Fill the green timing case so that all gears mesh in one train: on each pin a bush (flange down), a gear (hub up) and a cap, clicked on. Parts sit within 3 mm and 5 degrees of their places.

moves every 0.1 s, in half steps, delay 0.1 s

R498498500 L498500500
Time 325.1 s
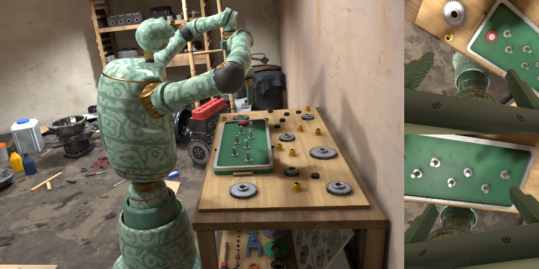C521 R532597572500600500522500402110e514559504 L527582658500600500522500402110e477540707

B501500495
B504501482
R500500498 B509501466
B512501451
B514502441
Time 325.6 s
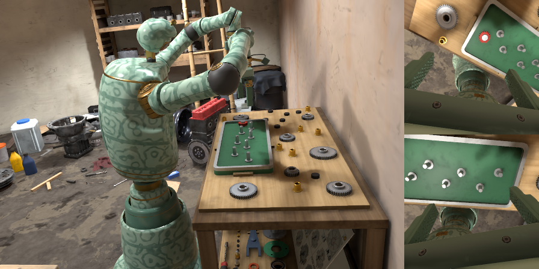C521 R532597563500600500513500401110e508559496 L535582648500600500512500401110e490541702

L500498498 B516502436
B516501437
B514501442
B512502451
B509501465
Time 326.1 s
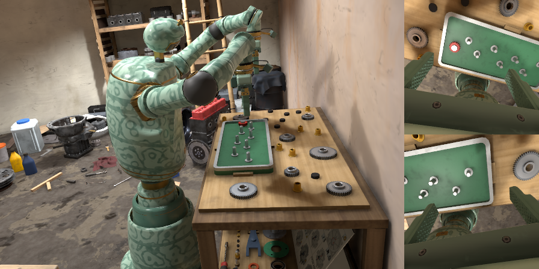C521 R528597539500600500490500401110e490559481 L551582621499600500490500401110e519540684

B504500482
hold
hold
hold
hold
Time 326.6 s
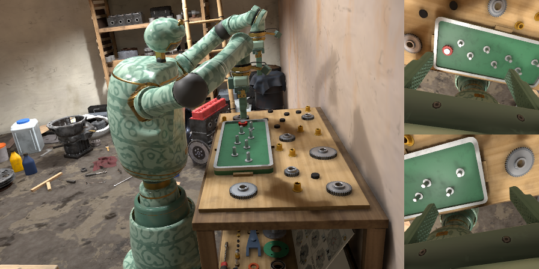C521 R527597536501600500487500401110e487559479 L552582618500600500487500401110e522540681

hold
hold
L500500500
L508508499
L516518500500502500500
L530532498500504500500
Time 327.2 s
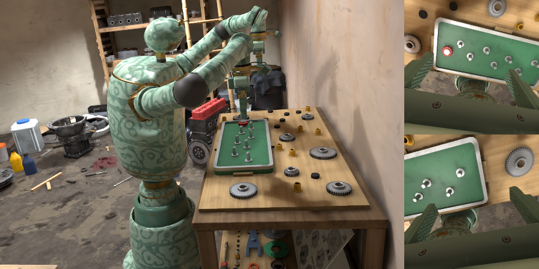C521 R527597536501600500487500401110e487559479 L553583618500600500487500401110e523541681

L544546496500506500500
L556560494500508500500
L564568495500510498500
L568570494500512498500
L568570494500512498500
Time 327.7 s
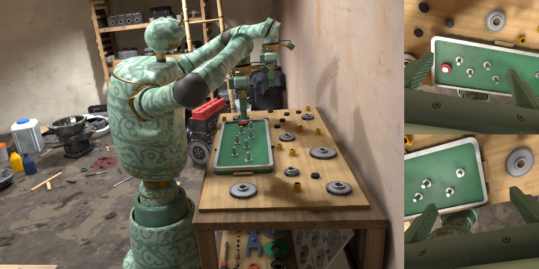C521 R527597536501600500487500401110e487559479 L568599617499600500479500402110e531555676

L566570493500512498500
L564568493500512498500
L558562496500510498500
L552554497500506498500
L538538497500504498500
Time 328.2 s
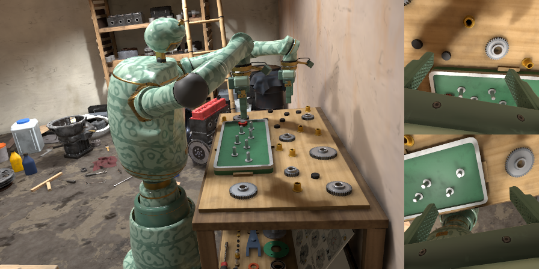C521 R527597536501600500487500401110e487559479 L584616615499600500470500405110e536567668

L522522497
L510508499
hold
L500498500
hold
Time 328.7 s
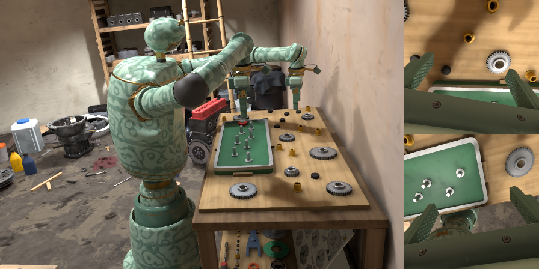C521 R527597536501600500487500401110e487559479 L590622615499600500468500405110e537572663

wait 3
L498496500
hold
hold
L498500502
hold
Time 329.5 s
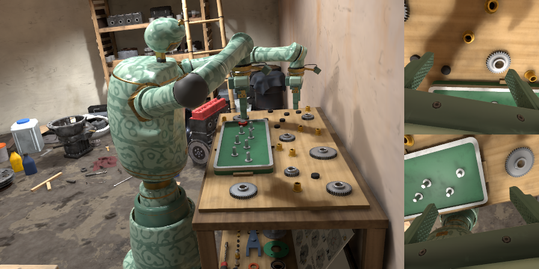C521 R527597536500600500487500401110e487559479 L590622615500600500468500405110e537572663

R500504500 L498506500e503514504
R500520500e502512498 L500520500e509534505
R502534500e503522495 L502536500e513548508
R502536500e507530495 L500538500e514546512
R498524500e505526495 L498524500e512532512
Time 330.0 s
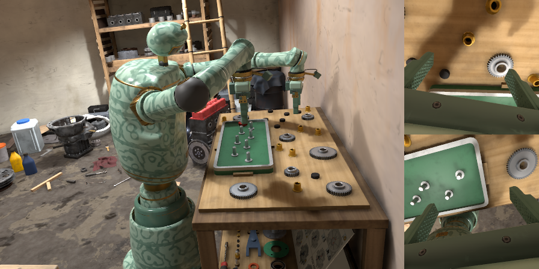C521 R527603536500600500487500401110e487562478 L591628615500600500468500405110e538578664

R494508501 L496504501
R494498501 L496496501
hold
hold
hold
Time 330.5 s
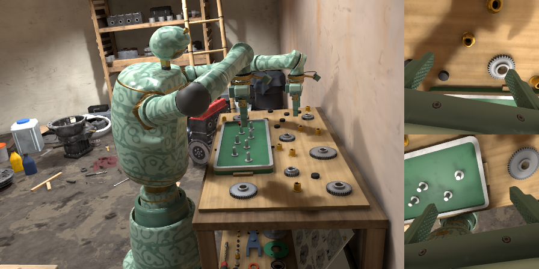C521 R527605536501600500487500401110e488565477 L590629615500600500468500405110e540582666

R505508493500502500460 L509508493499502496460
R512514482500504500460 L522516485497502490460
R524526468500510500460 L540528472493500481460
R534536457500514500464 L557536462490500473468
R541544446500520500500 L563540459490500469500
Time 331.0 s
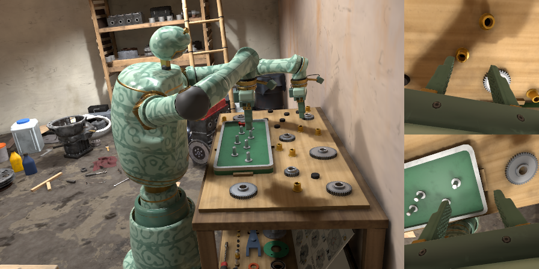C521 R531609531500600500481500402051e487567476 L597634611510599497468500405039e540585663

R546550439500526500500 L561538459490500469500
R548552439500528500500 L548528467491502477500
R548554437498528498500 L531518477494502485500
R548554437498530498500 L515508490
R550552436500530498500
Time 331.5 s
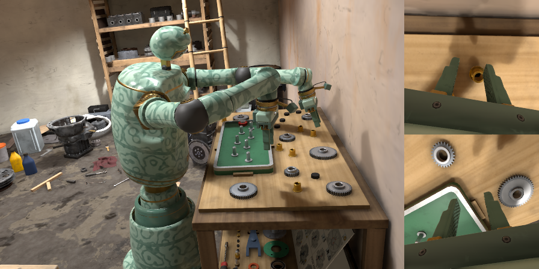C521 R546625513500600500455500411038e486576473 L610642602529595490467500406038e540593656

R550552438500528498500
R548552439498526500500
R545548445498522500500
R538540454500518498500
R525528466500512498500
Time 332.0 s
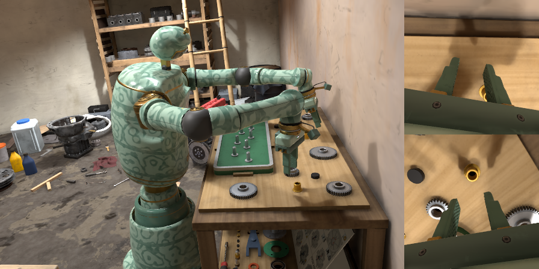C521 R558638498499600500437499422038e490582474 L610642602530595490467500406038e540593656

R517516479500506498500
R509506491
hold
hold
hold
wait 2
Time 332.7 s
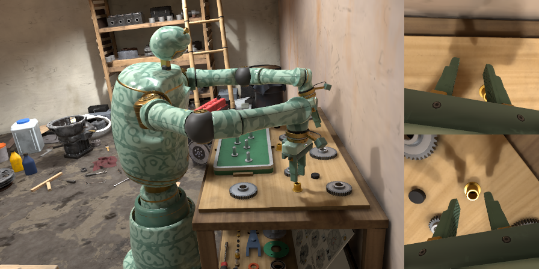C521 R561642494500600500434500425038e491584475 L610642602530595490467500406038e540593656

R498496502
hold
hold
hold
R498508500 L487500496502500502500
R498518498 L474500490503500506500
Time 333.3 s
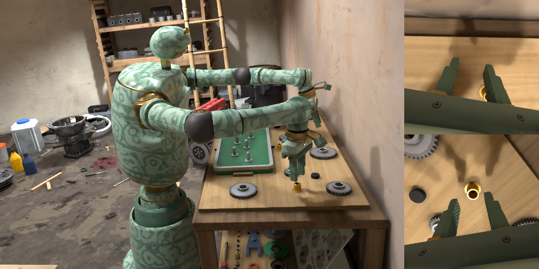C521 R561642494500600500434500425038e491584475 L609642602529595490467500406038e540593656

R498526498 L457500482504498512500
R498532498 L442500476506498517500
R496528501 L442504478506500517500
R498520500500500500462 L453510480504500514500
R500508500 L472524488503500508500
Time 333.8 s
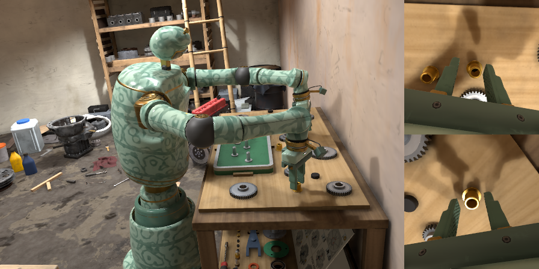C521 R560649494500600500434500425037e491587475 L598643596518598494468500405038e540592654

L487534496
L496532501
L500522502
R498502500 L500512502
hold
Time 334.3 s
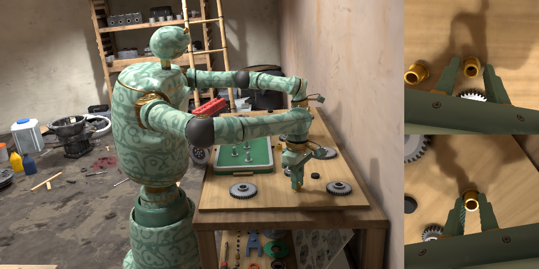C521 R561650494499600500434500425021e492588475 L595651595516599495467501405038e540596653

hold
L500498500500500500462
hold
hold
hold
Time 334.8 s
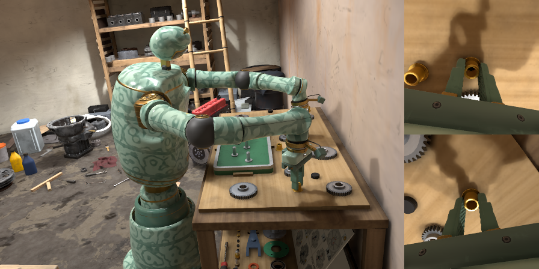C521 R561650494500600500434500425021e491588475 L595651596516599495467500405021e540596653

R498500500
R498490500
R498474500
R500452500 L498498500
R500438500 L498496500
R498444500 L498486500
R498460500 L498474500
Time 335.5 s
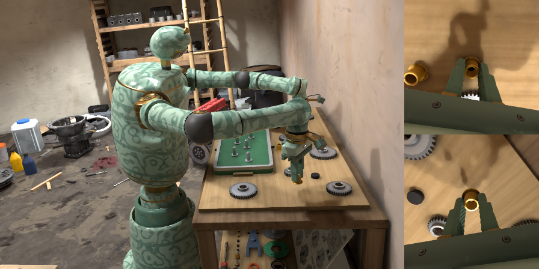C521 R561639494500600500434500425021e491582475 L595651595516599495467501405021e540596653

R498480500 L492460501
L482452503
R500498502 L464456505
L446462506e504470540
L426470508
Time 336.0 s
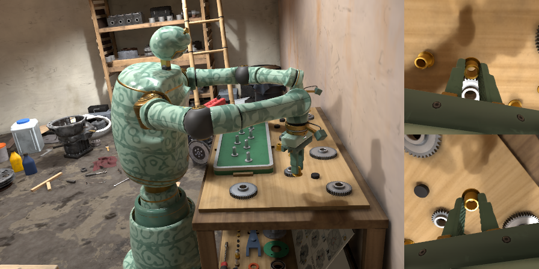C521 R561635494499600500434500425021e491581476 L591641596516599495467501405021e540591657

L413476510
L405482512
L399488512
R498498500 L399492512
L400492510
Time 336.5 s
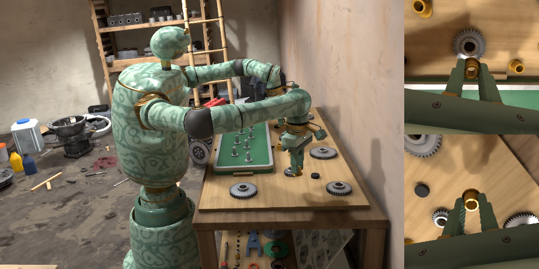C521 R561635494499600500434500425021e491581475 L567635598517598495467501405021e540584670

L408494509
L422494509
L443496508
L462498505
L482498501498500502500
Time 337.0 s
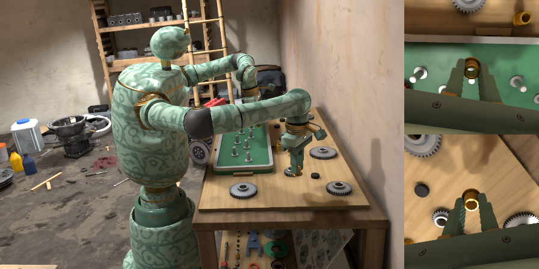C521 R561635494499600500434500425021e491581475 L545633601516599495467501406021e538577675

L494498499
hold
hold
L488500502
L476502503
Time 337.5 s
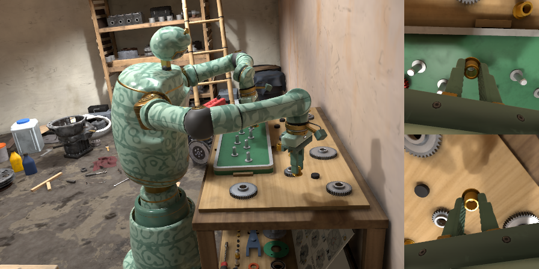C521 R561635494499600500434500425021e491581475 L542633601515599494467500406021e538577675

L472506502
L476512501
L486514500
L494514501e502516498
L498516500e502518500
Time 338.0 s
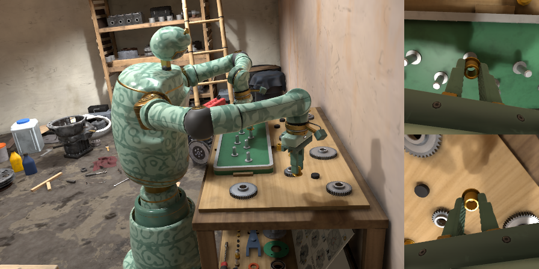C521 R561635494500600500434500425021e491581475 L537637601515599495467500406021e538578675

L500520500e502516500
L498524500e503522495
R498498502 L498528500e504526497
R494498513 L498526500e502520500
R490496526500498500500 L498522500500500500510
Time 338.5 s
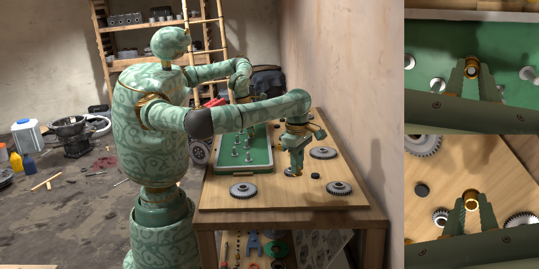C521 R561635494499600500434500425021e491581475 L538643601515599495467500405021e539583675

R483496549500494500500 L498510500500500500508
R476496570500490500500
R470494585500484500500 L498498502
R467492594500482500500 L498496502
R467494598502482500500 L498484500
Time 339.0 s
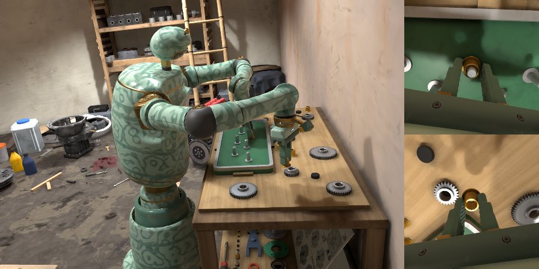C521 R554635512500600499441499419021e492581476 L538645601515599495467500405029e539585675

R468494600502480500500 L502472500
R468494600502478502500 L515464504
R466494600500478502500 L532460510500498502509
R467494598500478500500 L557468516501498504500
R467494598502480500500 L580478521503496506500
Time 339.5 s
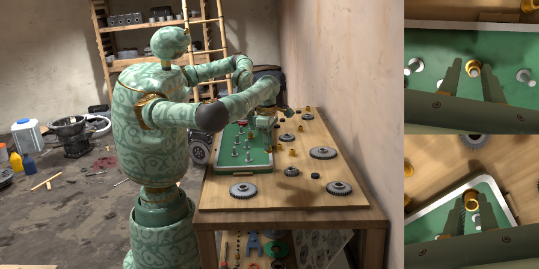C521 R544633542500600499460499408021e501579484 L545636603514599495468500405038e538579677

R468494600502480500500 L594486525503496508500
R467496598500482500500 L601492526503496508500
R470496589500484502500 L601498528503494506500e503520493
R473496577502488502500 L601500526503494506500
R480496555502492500500 L601504526503494508500
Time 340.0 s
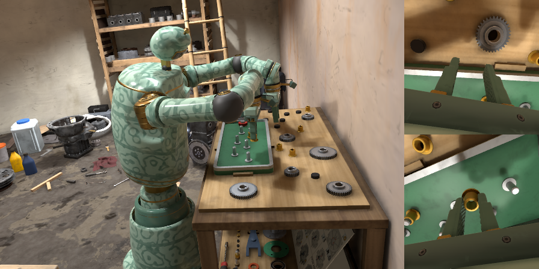C521 R536632565500600499474499403021e511578496 L570634610507600498472500404038e538582678

R489496534 L598508524503494506500
R494496515502498500500 L586516522503496504500
R497498505 L569524518502496502500
L544528510
L521526505500498500500
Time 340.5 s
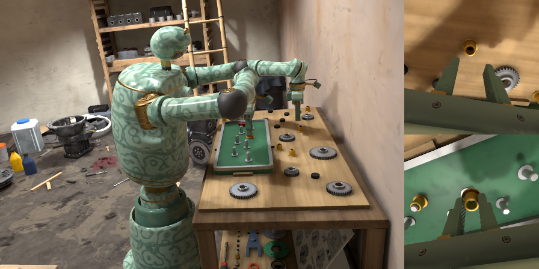C521 R534632571500600500477500403021e515578502 L593639616500600500477500403038e540586667

L507514503
L500504500
hold
hold
hold
hold
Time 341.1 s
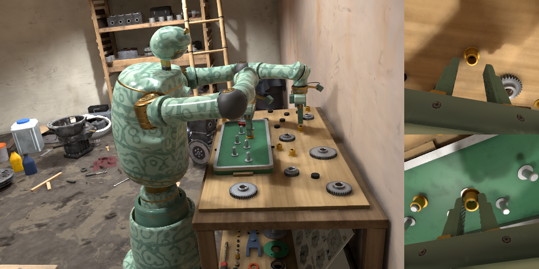C521 R534632571500600500477500403021e514578502 L594642617500600500477500403038e540589664

hold
R500500500
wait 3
R489500510 L498508500
R482502519 L500518500
R482508519 L500528500
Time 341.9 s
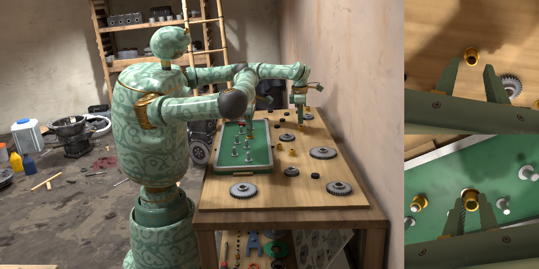C521 R533632573500600500477500403021e515579503 L594643617500600500477500403038e540590664

R486514516 L498536498
R491516509 L498532498
R496516503 L500520500500500500462
R498516500
R498518500 L498500500
